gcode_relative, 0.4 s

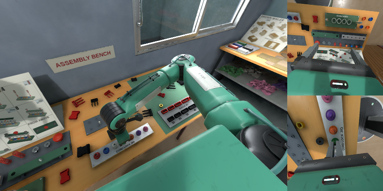R 349 -25 42, -1 0 -100, -99 -12 1, 7. L 387 401 285, -1 0 -100, 0 100 0, 110. Base. Camera 126 -31 569, 61 -29 -74, -42 -91 0

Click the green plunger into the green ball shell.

T1 G91 G1 X-0.4 Y0.3 Z2.4 A0.0 B0.0 C0.0 S0.0
